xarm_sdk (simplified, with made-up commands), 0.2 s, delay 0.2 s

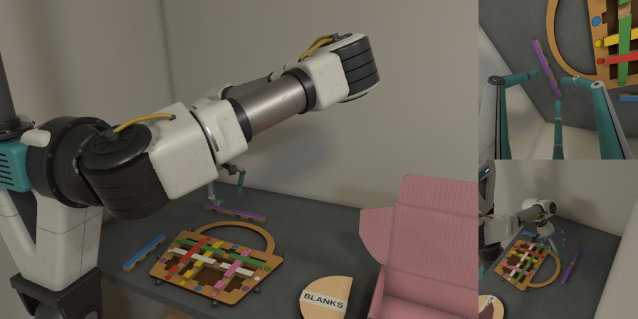R 493 -63 101, 39 11 -91, -61 77 -17, 61, tips 0 -49 200, 11 6 200, -42 24 199. Camera -295 -553 583, 82 44 -37, 46 -89 -5
arm.set_servo_cartesian([493.5, -63.0, 100.9, -169.2, 21.6, -137.5])
arm.set_gripper_position(296)
arm.move_thumb(0.0, -49.0, 199.7)
arm.move_index(11.3, 6.2, 199.6)
arm.move_middle(-42.3, 24.4, 199.5)

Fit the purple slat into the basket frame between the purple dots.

arm.set_servo_cartesian([533.0, -62.5, 91.6, -173.0, 24.7, -148.9])
arm.set_gripper_position(298)
arm.move_thumb(0.0, -49.2, 199.7)
arm.move_index(11.3, 6.0, 199.7)
arm.move_middle(-42.6, 24.5, 199.5)
